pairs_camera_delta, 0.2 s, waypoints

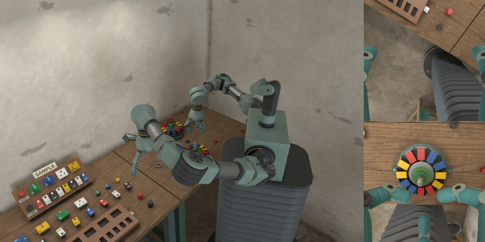R 82 54 1644, -1 84 55, 95 -16 26, 41, tips 0 -29 132, 25 14 132, -25 14 132. L -135 174 1158, 2 83 55, -29 -52 80, 142, tips 0 82 147, 71 -41 147, -71 -41 147. Base. Camera 1159, -2 -84 -55

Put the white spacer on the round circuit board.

R: position x=+12 y=-65 z=+38 rotation rx=+0.1 ry=+0.3 rz=-0.5 grip=+1 thumb thumb_x=+0 thumb_y=+1 thumb_z=+0 index index_x=+0 index_y=+0 index_z=+0 middle middle_x=+0 middle_y=+0 middle_z=+0 | L: position x=+0 y=+0 z=+0 | base forward=+0 left=+0 turn_left=+0.0
